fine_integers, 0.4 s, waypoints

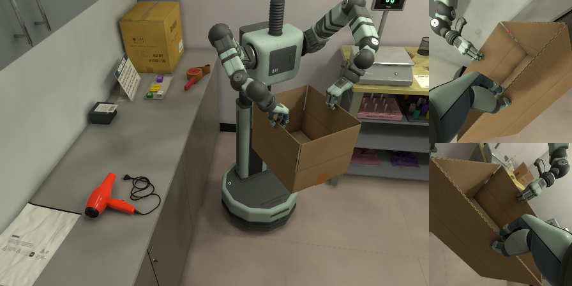R 498 -269 1158, 0 0 -100, -1 100 0, 0, tips 12 31 104, 17 43 105, 3 44 104, -11 43 103. L 491 -9 1159, -1 0 -100, -1 100 0, 0, tips 14 -32 104, 19 -43 106, 4 -44 105, -10 -44 102. Base. Camera 1297 -851 1895, -71 29 -64, 42 91 -4
49785,-26870,115798,-94,31367,-23,0,1241,3135,10438,1729,4307,10523,298,4356,10442,-1104,4258,10259,49128,-891,115854,89,-31321,-55,0,1358,-3170,10440,1934,-4272,10566,370,-4448,10494,-1005,-4373,10177,0,0,0

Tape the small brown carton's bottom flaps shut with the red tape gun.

49837,-26907,115837,-55,31371,-19,0,1427,4405,9911,1691,3771,10310,327,4247,10399,-1013,3832,10060,49148,-916,115901,94,-31317,-64,0,1471,-4556,9940,1709,-3291,10160,376,-4315,10381,-970,-4103,10064,1890,222,-1251
